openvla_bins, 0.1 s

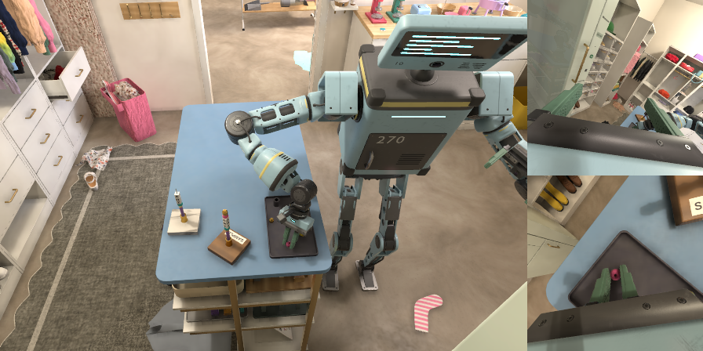R 88 235 1202, -20 88 44, -83 -39 40, 18. L 609 14 853, -80 47 -37, -59 -73 35, 110. Base. Camera 1046, -1 -71 -71

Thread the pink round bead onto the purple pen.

127 118 119 128 129 129 33 128 128 128 128 128 128 255 128 128 128
